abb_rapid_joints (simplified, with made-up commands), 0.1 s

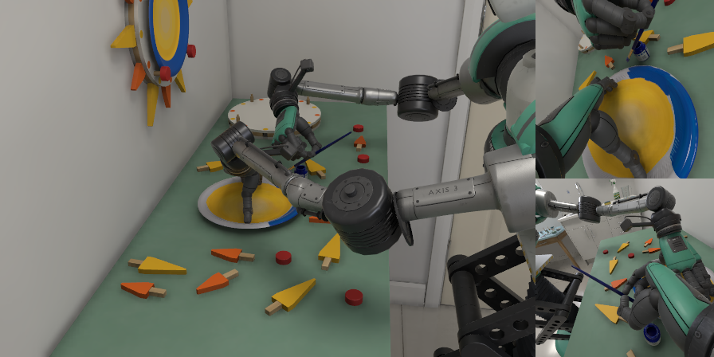R joints 54 44 -32 76 117 -104 -26, 450 -208 87, -70 31 -64, 37 93 5, 0, tips 17 38 106, 19 54 108, 7 45 62, -10 43 56, -22 42 51. L joints 78 0 -67 52 83 -64 -43, 576 -132 2, -1 -1 -100, -10 100 0, 96, tips 15 36 105, 21 -130 107, 4 -130 108, -13 -131 105, -31 -125 83. Torso joints 191. Base. Camera 331 878 603, 18 -87 -46, -98 -19 -3
T_ROB_R: MoveAbsJ [53.8,44.1,-32.4,75.9,116.5,-103.9,-25.9], v10, fine, tool0;
T_ROB_R: g_MoveTo 0.0;
T_ROB_R: Set_thumb [17.4,38.3,106.2];
T_ROB_R: Set_index [18.9,53.6,108.0];
T_ROB_R: Set_middle [6.7,45.2,62.4];
T_ROB_R: Set_ring [-9.8,42.9,56.2];
T_ROB_R: Set_little [-22.2,41.5,50.9];
T_ROB_L: MoveAbsJ [77.8,0.2,-67.0,52.0,82.8,-63.7,-43.2], v10, fine, tool0;
T_ROB_L: g_MoveTo 96.0;
T_ROB_L: Set_thumb [15.3,36.5,105.3];
T_ROB_L: Set_index [21.0,-129.7,107.0];
T_ROB_L: Set_middle [4.4,-130.1,107.5];
T_ROB_L: Set_ring [-12.6,-131.1,104.7];
T_ROB_L: Set_little [-30.9,-125.1,83.2];
Set_torso [191.0];
Set_base [0.0,0.0,0.0];

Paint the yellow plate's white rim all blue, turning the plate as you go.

T_ROB_R: MoveAbsJ [54.1,44.1,-33.7,77.1,112.9,-104.4,-30.4], v80, fine, tool0;
T_ROB_R: Set_thumb [19.8,59.1,94.8];
T_ROB_R: Set_index [25.9,29.6,81.0];
T_ROB_R: Set_middle [6.7,45.2,62.3];
T_ROB_R: Set_ring [-9.9,43.0,56.0];
T_ROB_R: Set_little [-21.9,41.5,50.9];
T_ROB_L: MoveAbsJ [77.5,0.0,-67.3,51.6,82.5,-63.4,-43.2], v30, fine, tool0;
T_ROB_L: Set_thumb [15.4,36.0,105.7];
T_ROB_L: Set_index [21.0,-129.4,107.0];
T_ROB_L: Set_middle [4.8,-130.5,108.5];
T_ROB_L: Set_ring [-12.6,-130.8,105.0];
T_ROB_L: Set_little [-31.1,-125.4,83.0];
